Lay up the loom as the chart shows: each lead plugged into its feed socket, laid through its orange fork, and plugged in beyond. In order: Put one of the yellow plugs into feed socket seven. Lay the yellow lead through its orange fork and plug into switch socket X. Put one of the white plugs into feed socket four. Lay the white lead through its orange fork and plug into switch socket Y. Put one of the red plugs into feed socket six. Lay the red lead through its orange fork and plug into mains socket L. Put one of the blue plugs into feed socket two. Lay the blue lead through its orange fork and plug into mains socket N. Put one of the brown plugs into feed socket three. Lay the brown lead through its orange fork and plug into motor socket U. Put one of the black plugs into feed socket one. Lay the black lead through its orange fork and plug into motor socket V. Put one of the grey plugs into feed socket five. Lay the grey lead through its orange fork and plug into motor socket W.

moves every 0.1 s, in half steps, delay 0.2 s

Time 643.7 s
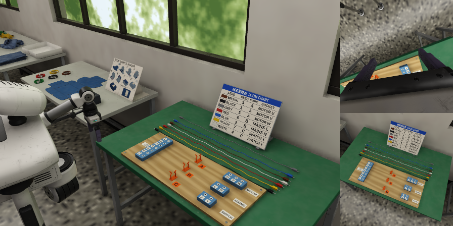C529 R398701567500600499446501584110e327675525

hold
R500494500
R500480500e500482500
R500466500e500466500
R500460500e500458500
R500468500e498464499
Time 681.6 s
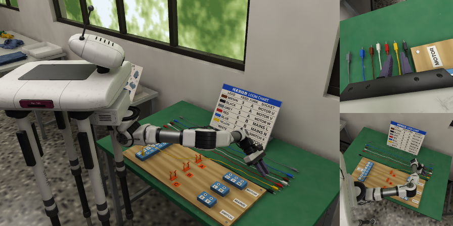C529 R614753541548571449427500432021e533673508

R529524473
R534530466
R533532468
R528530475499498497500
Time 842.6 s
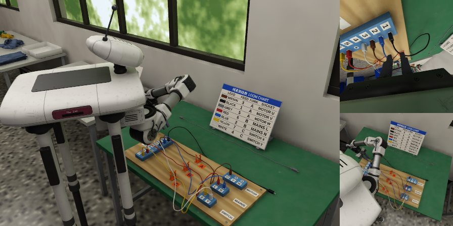C529 R490733636548571449581486557021e520649607

R550462462517530481500
R554472460519530480500e536470444
R556478458519530480500e540480441
R560486456517530481500e541486439
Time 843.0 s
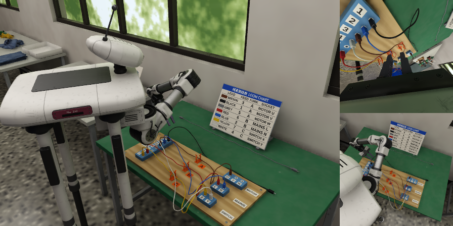C529 R498725629547571448588471538021e524642599

R562490454517530481500e543494438
R562494454519530480500e541496437
R562494454519528480500e541500433
R562494454517528481500e539504432
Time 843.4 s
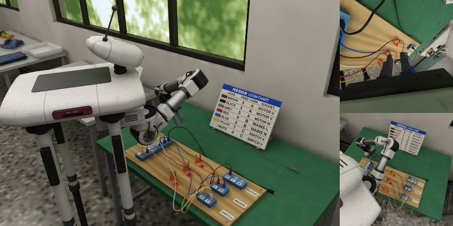C529 R510721620546572447588454514021e532638586

R562494454517530481500e531496431
R562496454518530482500e525494430
R560498454519530480500e528506427
R561498452517530479500e526506428
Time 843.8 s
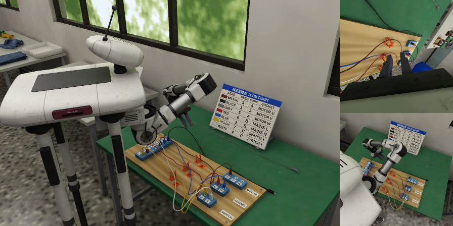C529 R523720611545573448581442489021e540638571

R560500454517530481500
R559500453518528482500e511496433
R557502452519528480500e517514427
R557504452519530480500e515518428
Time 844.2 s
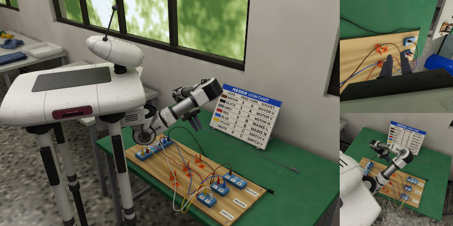C529 R536720601544573448567435464021e545638556

R558508455517530479500
R556508454517528481500
R554508453518528482500
R555508451519530480500e500506437
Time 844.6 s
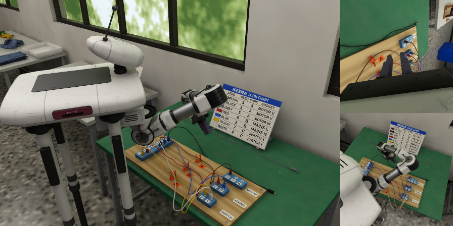C529 R548721591543574449547433442021e547640542

R555510451519530480500e507530431
R554514453519528480500e505536435
R552516452519528480500
R552514452517530479500
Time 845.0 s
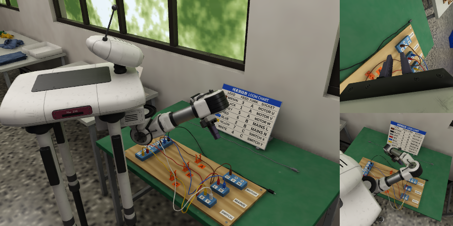C529 R560723581543575450524437426021e547642528

R550514452518530482500
R550516454518528482500
R550518452519528480500
R550518452519530480500
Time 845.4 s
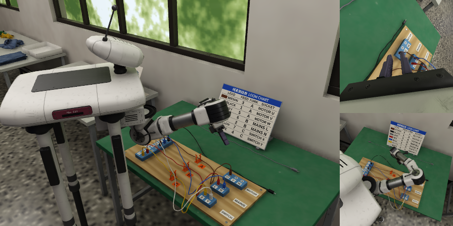C529 R570726571543576451498446416021e546645517

R550518452518530482500
R552518454518528482500
R552518452517528479500
R550516452517530479500
